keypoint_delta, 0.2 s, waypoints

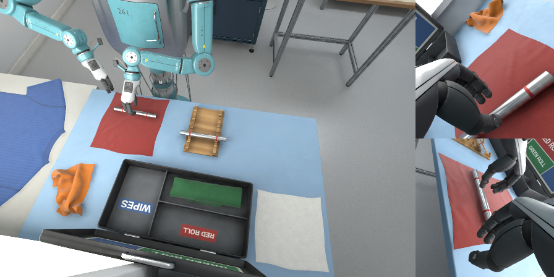R -438 776 671, 1 100 -2, 60 -3 -80, 24, tips 15 27 125, 21 66 125, 4 66 125. L -305 781 560, 0 100 0, 16 0 99, 30, tips 15 -24 124, 21 -69 125, 4 -69 126. Base. Camera 1683, 3 89 46, 100 -3 0

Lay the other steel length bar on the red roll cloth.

R500500500498500503503500496t501500500i500500500m500500500 L504494497t500500500i500500500m500501500 B500500500
